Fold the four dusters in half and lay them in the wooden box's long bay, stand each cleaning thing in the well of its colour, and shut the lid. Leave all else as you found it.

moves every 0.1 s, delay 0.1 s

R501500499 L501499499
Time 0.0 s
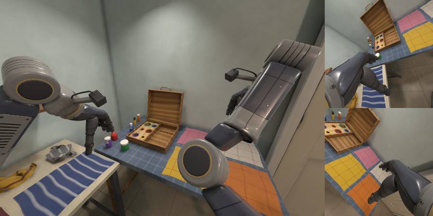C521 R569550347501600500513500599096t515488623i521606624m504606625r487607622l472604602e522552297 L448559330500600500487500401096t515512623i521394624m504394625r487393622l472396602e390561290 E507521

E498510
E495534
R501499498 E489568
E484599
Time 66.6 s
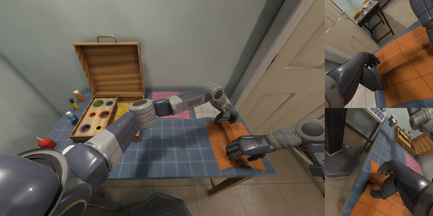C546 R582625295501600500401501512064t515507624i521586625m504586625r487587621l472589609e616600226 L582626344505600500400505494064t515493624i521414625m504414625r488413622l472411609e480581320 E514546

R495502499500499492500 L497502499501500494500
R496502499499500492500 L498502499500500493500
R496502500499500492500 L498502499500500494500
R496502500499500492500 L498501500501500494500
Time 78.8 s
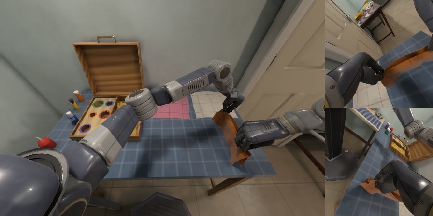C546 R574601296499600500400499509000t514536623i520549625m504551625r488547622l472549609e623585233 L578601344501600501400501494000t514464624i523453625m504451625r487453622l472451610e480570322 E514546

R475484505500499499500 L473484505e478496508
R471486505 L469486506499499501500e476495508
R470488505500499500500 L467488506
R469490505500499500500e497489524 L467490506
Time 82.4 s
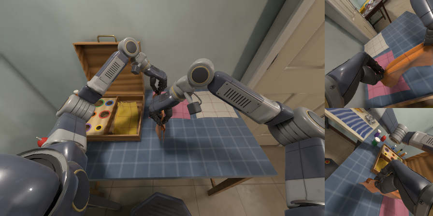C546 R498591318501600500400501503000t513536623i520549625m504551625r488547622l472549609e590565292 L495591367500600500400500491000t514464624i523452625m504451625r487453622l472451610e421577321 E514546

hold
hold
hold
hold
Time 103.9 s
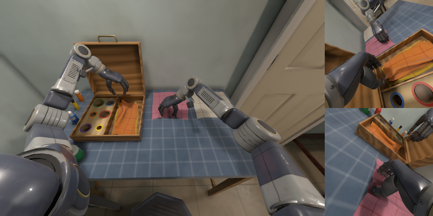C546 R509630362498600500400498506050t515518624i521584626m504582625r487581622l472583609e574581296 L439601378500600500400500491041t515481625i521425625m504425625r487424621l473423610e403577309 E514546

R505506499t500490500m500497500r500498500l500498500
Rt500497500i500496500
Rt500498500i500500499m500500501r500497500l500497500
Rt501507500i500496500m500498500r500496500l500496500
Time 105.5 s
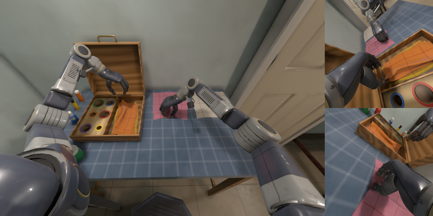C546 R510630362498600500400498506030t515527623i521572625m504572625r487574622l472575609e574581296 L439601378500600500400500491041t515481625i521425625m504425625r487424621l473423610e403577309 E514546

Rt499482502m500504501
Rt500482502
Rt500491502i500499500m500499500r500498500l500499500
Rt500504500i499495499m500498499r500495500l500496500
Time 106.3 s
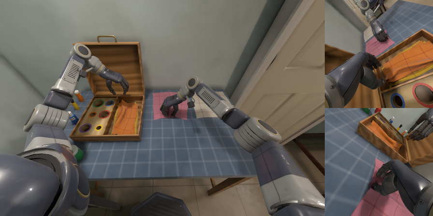C546 R510630362499600500400499506016t516536621i520565624m504569624r487569622l472571609e573581296 L439601378500600500400500491041t515481625i521425625m504425625r487424621l473423610e403577309 E514546

Rt501506498i500494499m500496500r500495500l501495500
Rt499496502i500498500r500495500l501494500
Rt499493504i500500501m500500501r500496500
R502504498t499491504i500501501m500500501r500497500l500497500
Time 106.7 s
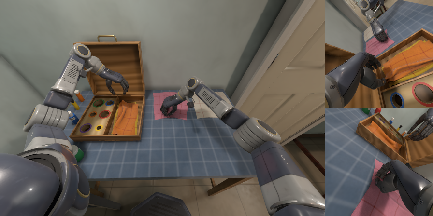C546 R510630362498600500400498506002t517545619i520561623m504564623r487564622l473566609e573582296 L439601378500600500400500491041t515481625i521425625m504425625r487424621l473423610e403577309 E514546

R502505498t499492503i500502501l500498500
Rt499492503m500500501r500498500l500498500
Rt499491503i501503501
Rt499490503m500501501r500501500l500501500
R503505498t499489504i501506502m500503501r500503500l500503500
Rt499487504i500504502m500500501r500504500l500504500
Rt499492503m500501501r500499500l500499500
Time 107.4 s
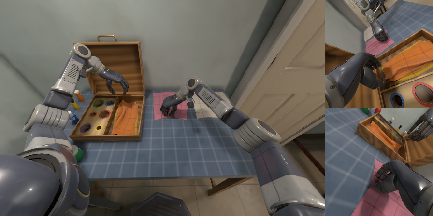C546 R510630362498600501400498506008t516540621i521561624m504564624r487563622l473565609e574582296 L439601378500600500400500491041t515481625i521425625m504425625r487424621l473423610e403577309 E514546

R502505498t500498501i500501500m500499500r500497500l500497500
R502504498t500503500i500498500m500498500r500496500l500496500
Rt501509497i500495498m500496499
Rt501510497
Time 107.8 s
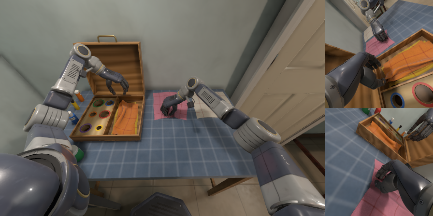C546 R510630362498600500400498506006t515541622i521561624m504563625r487560622l473562609e574581296 L439601378500600500400500491041t515481625i521425625m504425625r487424621l473423610e403577309 E514546

Rt501508497i500494498m500496499r500499500l500499500 L501499499
Rt501502500i500497500m500498500
Rt500499500i500498500m500499500r500499500
Rt500497501i500499500r500499500l500499500
Rt500496502m500500501r500499500
Rt500496502l500499500
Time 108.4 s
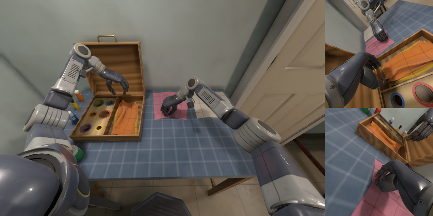C546 R510630362498600500400498506001t516544621i521559624m504561624r487558622l472560609e574582296 L439601378500600500400500491041t515481625i521425625m504425625r487424621l473423610e403577309 E514546

Rt500501500i500498500m500499500
Rt501503499i500496499m500498499r500499500l500499500
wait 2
R503500499m500499500
R503496498
R502492498t501503499
R500489498i500496499m500499500r500499500
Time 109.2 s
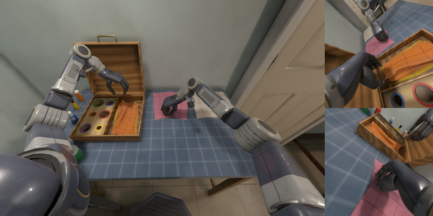C546 R510629362499600500400499506000t516545621i521559624m504559624r487557622l472559609e574581296 L439601378500600500400500491041t515481625i521425625m504425625r487424621l473423610e403577309 E514546

R500492499
Ri500495499l500499500
Rt500504499m500499500
hold
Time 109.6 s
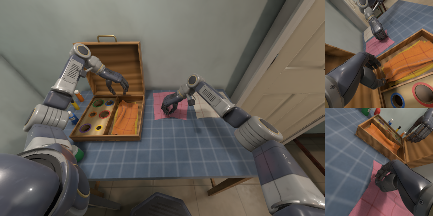C546 R510627362499600500400499506000t516544621i521559624m504559624r487556622l472559609e574580296 L439601378500600500400500491041t515481625i521425625m504425625r487424621l473423610e403577309 E514546

Rr500499500
R501499498t500505498m500498499l500499500 L502499498t500501500i500499500m500499500
R501498496i499495498 L506499498
R501496493 L510498498t500502500i500498500m500498500r500498500l500498499
R501495490m500499500 L516497498i500499500
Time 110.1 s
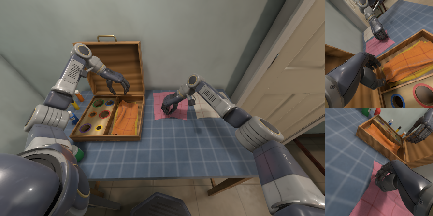C546 R510626361499600500400499506000t515545621i521559624m504558624r487556622l472557609e575580296 L441601378500600500400500491043t515482625i521424625m504424625r487424621l473422609e403577309 E514546

R501494488500499500500 L521497498t500502500i500498500m500498500r500497500l500497500
R500493487 L524498497
R501493487 L525498497t500503500i500498500m500498500r500498500l500498500
R501493487 L525498498500501500500i500498500
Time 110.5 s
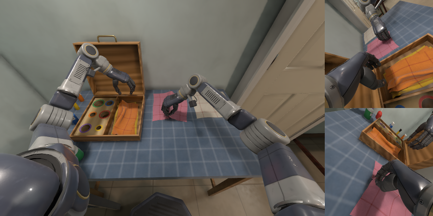C546 R510623356499600500400499505000t515545621i520559624m504558624r487556622l472557609e579581294 L451600377500600500400500491047t515484625i521422625m504422625r487421621l472419609e406579311 E514546

R501494487500499500500 L525498499t500503500i500497500m500498500r500498500l500498500
R500494488 L526499499i500498500e508498506
R501495489 L525500499i500498500m500498500r500498500l500498500
R500495490 L525500499
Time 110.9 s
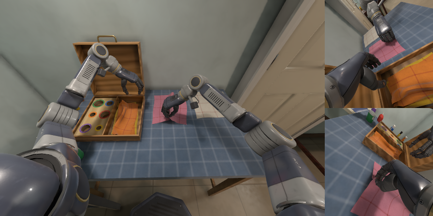C546 R510621352499600500400499504000t515545621i520559624m504558624r487556622l472557609e582582293 L460600377500600500400500492052t515487625i521420625m503420625r487419621l472417609e408579313 E514546

R500496490e505498499 L525500499501501500500t500502500m501498500r500498500l500499500
R501497491 L525501500i500499500
R501497491 L525502500500501500500i500499500l500499500
R501497491499500499500 L526502500i500499500m500499500
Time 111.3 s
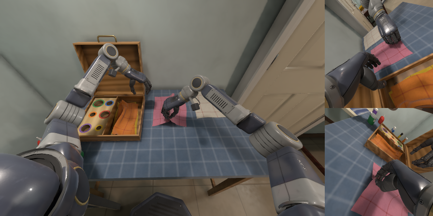C546 R510620347499600500400499504000t515545621i520559624m504558624r487556622l472557609e585582291 L472601378500600500400500493055t514488625i521418625m504418625r487417621l472416609e414579316 E514546

R501497492 L526503500500501500500t501501500i500498500r500499500l500499500
R501497492 L525504500l500499500
R501497491 L525504501t500502500m500498500r500498500l500498500
R500497491 L525504501500501500500e513496507
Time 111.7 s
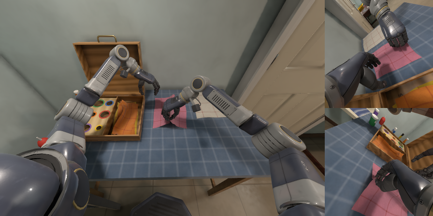C546 R510619345500600499400500504000t515545621i520559624m504558624r487556622l472557609e586581291 L482602378500600500400500494057t515489625i521417625m504417625r487417621l472414609e419580319 E514546

R501497492 L525504501t500502500i500499500
R501497492 L524504501
R501497491 L524505501501501500500i500498500m500499500r500499500l500499500
R500497491 L523506502t500501500i500499500
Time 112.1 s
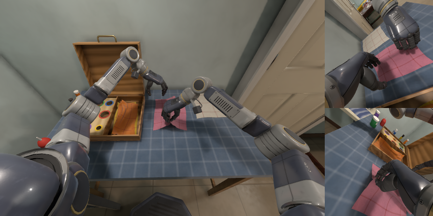C546 R510618341500600499400500504000t515545621i520559624m504558624r487556622l472557609e589582289 L494605379500600500400500496060t515491625i521416625m504416625r487415621l472413609e426579322 E514546

R501497491500499500500 L523507502500501499500t500501500i500499500m500499500r500498500
R501498491 L523508502500501499500m500499500
R501498490 L522509502501502499500t500501500i500499500m500499500l501499500
R501497490 L521509502t500501500m500499500
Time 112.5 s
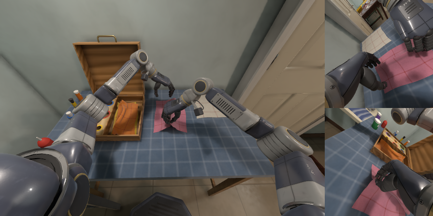C546 R510617338500600499400500503000t515545621i520559624m504558624r487556622l472557609e590582288 L503608380500600500400500497062t515492625i521415625m504415625r487414621l472412609e432579324 E514546

R501497491500499500500e504496499 L519508501500501499500t500501500i500499500m500499500
R500498493e503497499 L515506501
R500499495 L511505501
R500499497 L506503500
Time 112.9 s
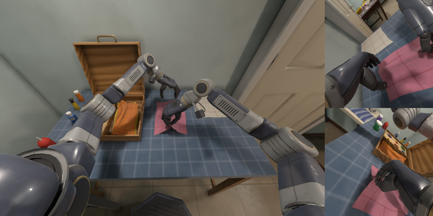C546 R510616335500600499400500503000t515545621i520559624m504558624r487556622l472557609e592582287 L510612382501600500400501499063t515492625i521414625m504414625r487414621l473411609e439580325 E514546

hold
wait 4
L500498498
hold
L499499499
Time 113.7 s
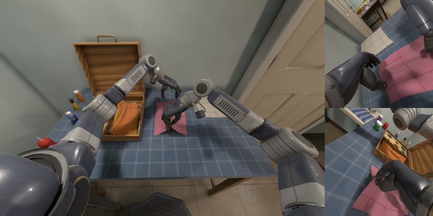C546 R510616335500600499400500503000t515545621i520559624m504558624r487556622l472557609e592582287 L511612382501600500400501499063t515492625i521414625m504414625r487414621l473411609e439580325 E514546

hold
L500499499
L501500499t500503500i500497500m500498500r500497500l500498499
L501503500500501500500
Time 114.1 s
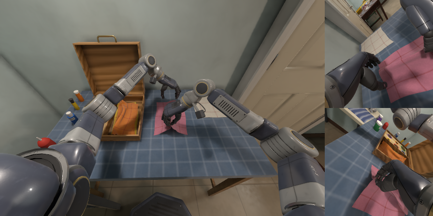C546 R510616335500600499400500503000t515545621i520559624m504558624r487556622l472557609e592582287 L511612382502600500400502498064t515492625i521414625m504414625r487413621l473411609e439580325 E514546

L501507502t500506500i500494500m500494500r501494500l500495498
L502510503500501500500
L502512504t500508500i500493500m500492500r500493500l499494498
L502513503501501500500r500494500l499495498
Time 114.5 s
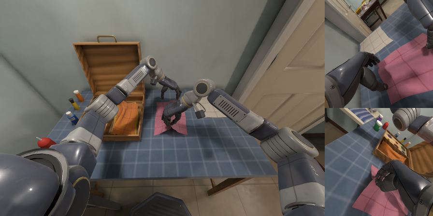C546 R510616335500600499400500503000t515545621i520559624m504558624r487556622l472557609e592582287 L511616383502600500400502500075t515498625i521408625m504408625r488407621l473406607e441580325 E514546

L501514502i500496500m500496500l500497499
L500515501500501500500
L500514500m500499500
L500513499e501502499
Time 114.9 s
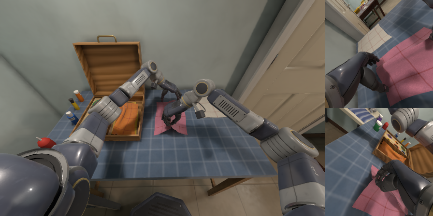C546 R510616335500600499400500503000t515545621i520559624m504558624r487556622l472557609e592582287 L512623385502600500400502501086t515504625i521403625m504403625r488402621l472402606e444583325 E514546

L500511499
L499509499
L500505499
hold
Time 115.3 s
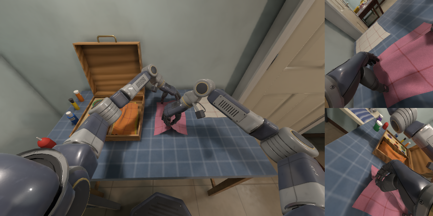C546 R510616335500600499400500503000t515545621i520559624m504558624r487556622l472557609e592582287 L512628385502600500400502501086t515504625i521403625m504403625r488402621l472402606e443584324 E514546

hold
L500499498
hold
Lt500496500i500505500m500505500r500505500l500504502
hold
Lt500496500i500504500m500505500r500505500l500504502
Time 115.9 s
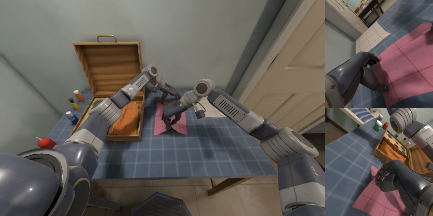C546 R510616335500600499400500503000t515545621i520559624m504558624r487556622l472557609e592582287 L512628385502600500400502501079t515501625i521407626m504406625r488406621l472405607e443584324 E514546

Lt500497500i500504500m500505500r500505500l500504502
Lt500496500i500505500m500505500r500505500l500504502
Lm500505500r500505500l500505501
Lt500497500i500504500m500505500r500505500l500505500
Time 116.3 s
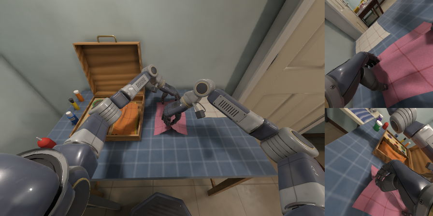C546 R510616335500600499400500503000t515545621i520559624m504558624r487556622l472557609e592582287 L512628385502600500400502501071t515497625i521411626m504411625r488411621l472410609e443584324 E514546

Lt500497500i500505500m500505500r500505500l500505500
Lt500497500m500505500r500505500l500505500
Lt500496500i500505500m500505500r500505500l500505500
Li500505500m500505500r500505500l500505500
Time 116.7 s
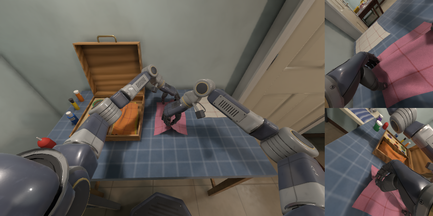C546 R510616335500600499400500503000t515545621i520559624m504558624r487556622l472557609e592582287 L512628385502600500400502501061t515493625i521417625m504418625r488418621l472418609e443584324 E514546

Lt500496500i500505500m500505500r500505500l500505500
Lt500496500i500505500m500505500r500505500l500505500
Lt500496500i500505500m500505500r500505500l500505500
Lt500496500i500505500m500505500r500505500l500505500
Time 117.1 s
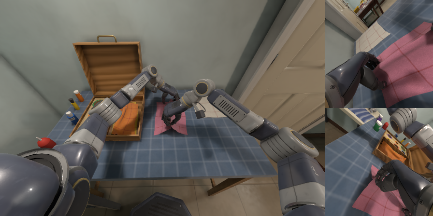C546 R510616335500600499400500503000t515545621i520559624m504558624r487556622l472557609e592582287 L512628385502600500400502501051t515489625i521423626m504424625r488423621l472424609e443584324 E514546

Lt500495500i500505500m500505500r500505500l500505500
Lt500495500i500505500m500505500r500505500l500505500
Lt500495500i500505500m500505500r500505500l500505500
Lt500494500i500506500m500505500r500505500l500505500
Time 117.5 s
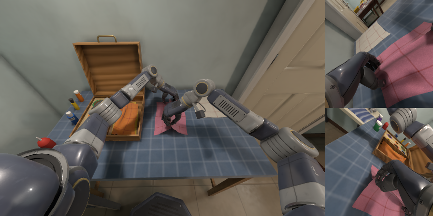C546 R510616335500600499400500503000t515545621i520559624m504558624r487556622l472557609e592582287 L512628385502600500400502501039t515484625i521429626m504430625r488430621l472430609e443584324 E514546

Lt500494500i500506500m500505500r500505500l500505500
Lt500494500i500506500m500505500r500505500l500505500
Lt500494500i500506500m500505500r500505500l500505500
Lt500494500i500506500m500505500r500505500l500505500
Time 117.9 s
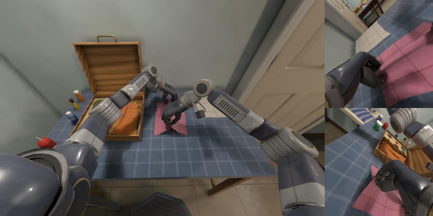C546 R510616335500600499400500503000t515545621i520559624m504558624r487556622l472557609e592582287 L512628385502600500400502501026t515477625i521436626m504436625r488436621l472436609e443584324 E514546

Lt500494500i500506500m500505500r500505500l500505500
Lt500494500i500506500m500505500r500505500l501505500
Lt500494500i500506500m500505500r500505500l501505500
Lt500494500i500506500m500505500r500505500l500505500
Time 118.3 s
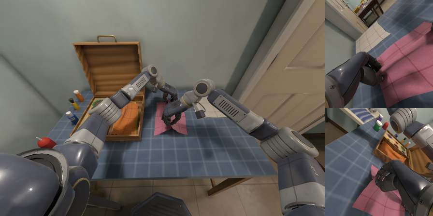C546 R510616335500600499400500503000t515545621i520559624m504558624r487556622l472557609e592582287 L512628385502600500400502501012t515470625i521443626m504442626r488442622l472442609e443584324 E514546

Lt500494500i500507500m500506500r500505500l500505500
Lt500493500i500507499m500506500r500505500l500505500
Lt500494499i500506498m500506499r500505500l500505500
Lt500493499m500506499r500505500
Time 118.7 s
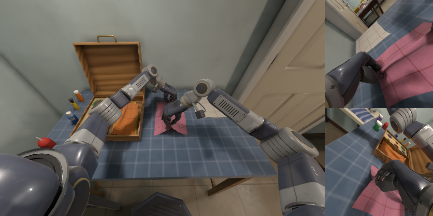C546 R510616335500600499400500503000t515545621i520559624m504558624r487556622l472557609e592582287 L512628385502600500400502501000t515464625i522450626m504449626r488449622l472449609e443584324 E514546

Lt500493499i499502499m500503499r500504500
Lt500491498i499504499
Lt501485495i499508497m500503498
Lt501482493i499511496m500505497
hold
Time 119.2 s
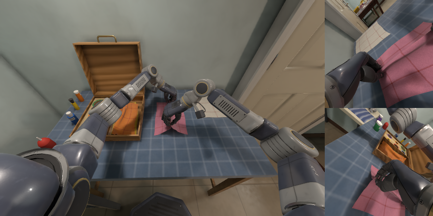C546 R510616335500600499400500503000t515545621i520559624m504558624r487556622l472557609e592582287 L512628385502600500400502501000t515461625i522448626m504450625r488453622l472451609e443584324 E514546

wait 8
R500498499501500500500 L500495499
R500497499 L500491499
R500496499 L500486498500499500500
R501494499 L500483497
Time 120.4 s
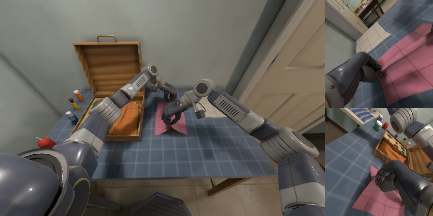C546 R510616335500600500400500503000t515545621i520559624m504558624r487556622l472557609e592582287 L512626385502600500400502501000t515461625i522448626m504450625r488453622l472451609e443583325 E514546

R500492499 L499480497500499500500
R500491499 L499478498
R500490499 L499478498500499500500
R500488499 L499478497500499500500
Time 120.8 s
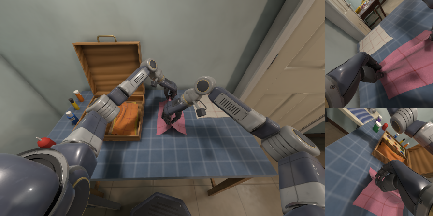C546 R511613335500600500400500503000t515545621i520559624m504558624r487556622l472557609e592581287 L511618384501600500400501500000t515461625i522448626m504450625r488453622l472451609e442581325 E514546

R499486498 L497478497500498501500
R498484497 L496478497
R498482496 L495478497e497488502
R497482496 L494478497500499500500e495487502
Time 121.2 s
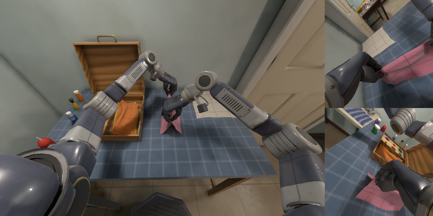C546 R510607334500600500400500503000t515545621i520559624m504558624r487556622l472557609e592578288 L510608384501600500400501498000t515461625i522448626m504451625r488453622l472451609e441577326 E514546

R497482497 L493480496500498500500
R496483497 L493482495
R494485497e497489504 L491483496500499500500
R492487496 L489485496
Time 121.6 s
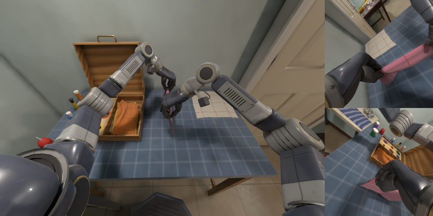C546 R508598333500600500400500503000t515545621i520559624m504558624r487556622l472557609e591573290 L507599382501600500400501496000t515461625i522448626m504451625r488453622l472451609e437572326 E514546

R489488496 L486487496500499501500
R486489496 L484488496500498501500
R484490497 L482489496500498500500
R484491497 L482491497
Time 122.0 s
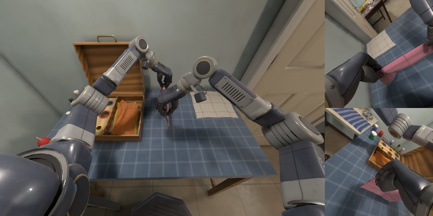C546 R504594332500600500400500503000t515545621i520559624m504558624r487556622l472557609e588570292 L502594381500600500400500494000t515461625i522448626m504451625r488453622l472451609e433571326 E514546

R486493497 L485494497500499500500
R490496497501500500500 L490496497
R495498498 L495498498
hold
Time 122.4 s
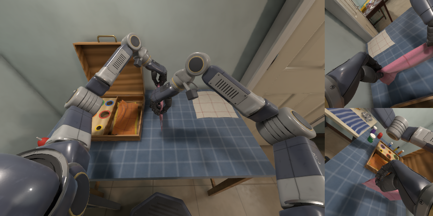C546 R498591331500600500400500503000t515545621i520559624m504558624r487556622l472557609e584568295 L495591381500600500400500492000t515461625i522448626m504451625r488453622l472451609e429571324 E514546

R501499499
hold
hold
hold
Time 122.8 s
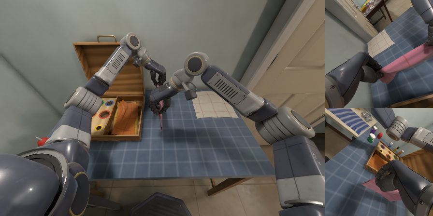C546 R497591331500600501400500503000t515545621i520559624m504558624r487556622l472557609e584568295 L495591381500600500400500492000t515461625i522448626m504451625r488453622l472451609e428571324 E514546

hold
hold
hold
hold
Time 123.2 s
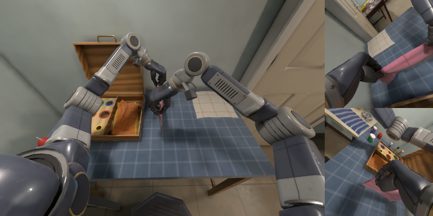C546 R497591331500600501400500503000t515545621i520559624m504558624r487556622l472557609e584568295 L495591381500600500400500492000t515461625i522448626m504451625r488453622l472451609e429571324 E514546

R498500499 L498500499
R494501499 L495500499
R490502499 L491501499500499500500
R488502499e491498504 L489502499
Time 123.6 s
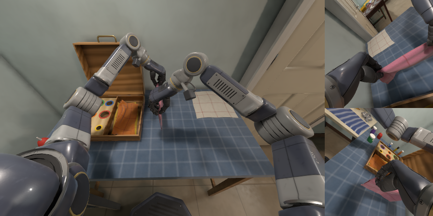C546 R496591332500600501400500503000t515545621i520559624m504558624r487556622l472557609e583568295 L493592381500600500400500492000t515461625i522448626m504451625r488453622l472451609e428571324 E514546

R487502499e491496504 L488503499
R486503499500500500500 L487504499
R485504499 L487505499500499500500
R486504499 L487504499
